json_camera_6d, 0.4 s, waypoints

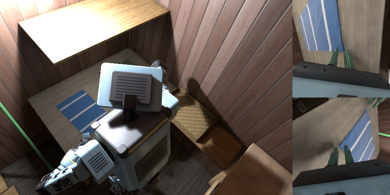R -252 138 1603, -69 61 40, -62 -20 -76, 19. L -432 292 1473, -29 -5 95, 20 97 11, 19. Base. Camera 1446, 11 -57 -81
{"right": {"position": [-0.252, 0.138, 1.603], "rotation": [0.384, 0.768, -0.514, -0.616, -0.201, -0.761], "gripper": 0.019}, "left": {"position": [-0.432, 0.292, 1.473], "rotation": [0.935, -0.224, 0.275, 0.201, 0.973, 0.111], "gripper": 0.019}, "base": [0.000, 0.000, 0.000]}

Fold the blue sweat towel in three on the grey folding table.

{"right": {"position": [-0.243, 0.123, 1.586], "rotation": [0.119, 0.763, -0.635, -0.772, -0.331, -0.543], "gripper": 0.027}, "left": {"position": [-0.425, 0.284, 1.449], "rotation": [0.898, -0.312, 0.309, 0.328, 0.945, -0.002], "gripper": 0.028}, "base": [0.000, 0.000, 0.000]}
